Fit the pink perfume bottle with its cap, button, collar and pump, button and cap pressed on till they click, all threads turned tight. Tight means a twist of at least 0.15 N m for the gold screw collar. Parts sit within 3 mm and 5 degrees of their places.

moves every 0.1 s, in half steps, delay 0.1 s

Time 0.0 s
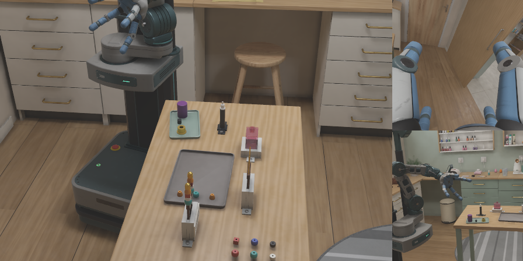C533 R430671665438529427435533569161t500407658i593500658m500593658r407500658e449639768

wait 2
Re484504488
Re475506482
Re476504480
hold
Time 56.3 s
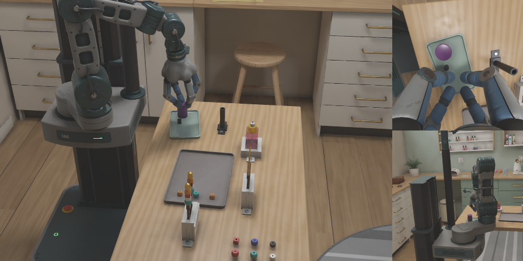C533 R488727641509600502552497414021t500480658i520500657m500520657r480500657e417635622

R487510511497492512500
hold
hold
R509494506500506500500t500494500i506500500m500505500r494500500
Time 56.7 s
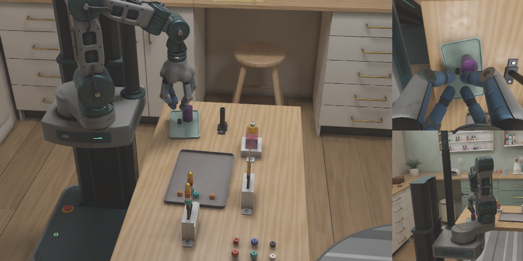C533 R484730643500600500558500418021t500480658i520500657m500520657r480500657e421635624

R517488514500514500500t500485500i515500500m500514500r485500500
R523490518500518500500
R524492520500518500500r491500500
R523496518500516500500m500504500
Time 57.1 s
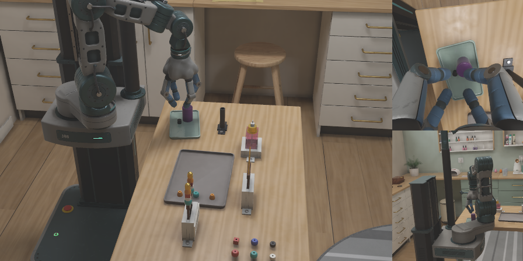C533 R486728645500600500552500415039t500470658i528500657m500528657r471500658e424635625

R519498515500512498500
R510500509500508498500
R503500503
R500500500500500500500
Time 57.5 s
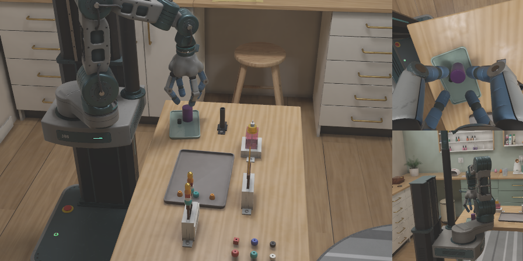C533 R491728649500600500543500410050t500465658i535500657m500534657r466500658e428635627

hold
R500502500
R500516500
R500530500
R500538500
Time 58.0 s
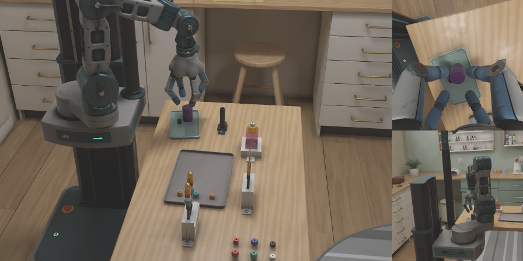C533 R491728649500600500543500410050t500465658i535500657m500534657r466500658e428635627

R500538500
R500532500
R498522500t500506500i495500500m500495500r505500500
R498510500
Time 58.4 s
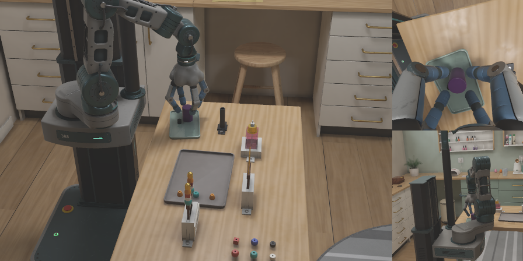C533 R491737649500600500543500410050t500465658i535500657m500534657r466500658e432636628

R500504500t500506500i495500500m500495500r505500500
Rt500506500i495500500m500495500r505500500
Rt500506500i495500500m500495500r505500500
Rt500506500i495500500m500495500r505500500
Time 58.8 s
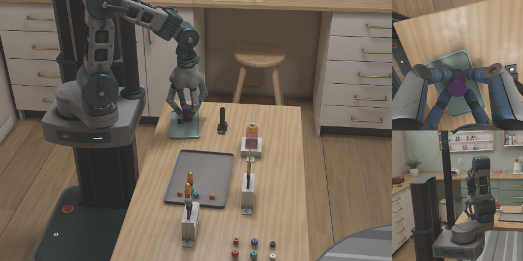C533 R491739649500600500543500410037t500473658i529500657m500529657r471500658e433636628

Rt500501500i495500500m500499500r505500500
R500498502i495500500r500500499
R498492508500504500500t500505498i497500499m500495498r505500498
R496486518500508500500t500509497i492500496m500489496r511500496
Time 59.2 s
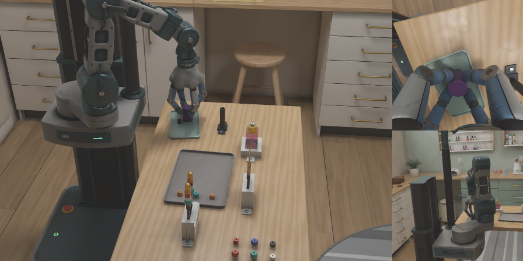C533 R491738649500600500543500410033t500475658i525500658m500527658r474500658e433636628

R496490528500510500500t500512495i487500493m500484493r516500493
R495498530500510500500r515500494
R497508520500508500500
R498512510t500507497i491500496m500489495r511500495
